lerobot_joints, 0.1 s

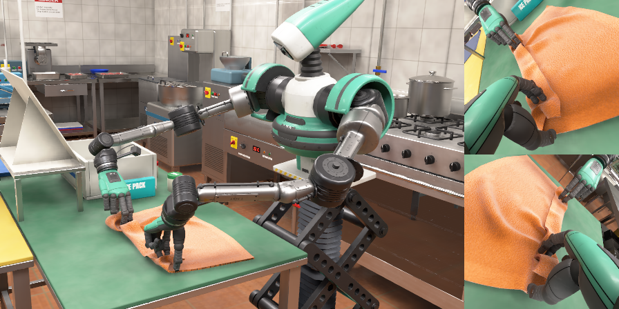R joints 72 31 -65 55 102 -76 -77, 591 -160 21, 0 0 -100, -2 100 0, 53, tips 15 14 124, 23 85 125, 6 80 125, -10 40 66, -22 39 60. L joints 66 30 -55 60 93 -78 -72, 583 148 21, -1 0 -100, -1 100 0, 53, tips 15 -14 124, 24 -80 125, 6 -84 124, -10 -40 66, -21 -39 59. Torso joints 236. Base. Camera 1044 1118 548, -53 -82 -24, -84 54 3
{"right_j1.pos": 71.9, "right_j2.pos": 31.1, "right_j3.pos": -64.6, "right_j4.pos": 55.0, "right_j5.pos": 101.8, "right_j6.pos": -75.9, "right_j7.pos": -77.1, "right_grip.pos": 55, "right_thumb_x.pos": 15.1, "right_thumb_y.pos": 14.4, "right_thumb_z.pos": 124.4, "right_index_x.pos": 22.6, "right_index_y.pos": 84.5, "right_index_z.pos": 124.9, "right_middle_x.pos": 6.1, "right_middle_y.pos": 80.5, "right_middle_z.pos": 125.5, "right_ring_x.pos": -9.9, "right_ring_y.pos": 40.3, "right_ring_z.pos": 65.9, "right_little_x.pos": -21.5, "right_little_y.pos": 39.2, "right_little_z.pos": 59.5, "left_j1.pos": 66.2, "left_j2.pos": 30.1, "left_j3.pos": -54.9, "left_j4.pos": 59.8, "left_j5.pos": 92.8, "left_j6.pos": -78.1, "left_j7.pos": -72.0, "left_grip.pos": 55, "left_thumb_x.pos": 15.0, "left_thumb_y.pos": -14.1, "left_thumb_z.pos": 124.4, "left_index_x.pos": 23.7, "left_index_y.pos": -79.8, "left_index_z.pos": 125.1, "left_middle_x.pos": 6.2, "left_middle_y.pos": -83.6, "left_middle_z.pos": 124.2, "left_ring_x.pos": -9.8, "left_ring_y.pos": -40.1, "left_ring_z.pos": 65.7, "left_little_x.pos": -21.5, "left_little_y.pos": -38.8, "left_little_z.pos": 59.4, "t1.pos": 235.7, "forward.pos": 0.0, "left.pos": 0.0, "turn_left.pos": 0.0}

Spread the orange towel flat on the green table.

{"right_j1.pos": 71.9, "right_j2.pos": 31.3, "right_j3.pos": -64.5, "right_j4.pos": 54.6, "right_j5.pos": 101.8, "right_j6.pos": -76.2, "right_j7.pos": -77.6, "right_grip.pos": 41, "right_thumb_x.pos": 15.6, "right_thumb_y.pos": 26.1, "right_thumb_z.pos": 122.9, "right_index_x.pos": 23.1, "right_index_y.pos": 78.6, "right_index_z.pos": 124.9, "right_middle_x.pos": 6.1, "right_middle_y.pos": 76.0, "right_middle_z.pos": 124.4, "right_ring_x.pos": -9.9, "right_ring_y.pos": 40.2, "right_ring_z.pos": 63.4, "right_little_x.pos": -21.0, "right_little_y.pos": 39.2, "right_little_z.pos": 57.0, "left_j1.pos": 66.2, "left_j2.pos": 30.3, "left_j3.pos": -54.8, "left_j4.pos": 59.5, "left_j5.pos": 92.9, "left_j6.pos": -78.4, "left_j7.pos": -72.4, "left_grip.pos": 54, "left_thumb_x.pos": 15.0, "left_thumb_y.pos": -13.8, "left_thumb_z.pos": 124.2, "left_index_x.pos": 24.3, "left_index_y.pos": -79.9, "left_index_z.pos": 125.1, "left_middle_x.pos": 6.2, "left_middle_y.pos": -81.1, "left_middle_z.pos": 125.3, "left_ring_x.pos": -9.9, "left_ring_y.pos": -40.1, "left_ring_z.pos": 65.8, "left_little_x.pos": -20.9, "left_little_y.pos": -39.0, "left_little_z.pos": 59.1, "t1.pos": 235.7, "forward.pos": 0.0, "left.pos": 0.0, "turn_left.pos": 0.0}
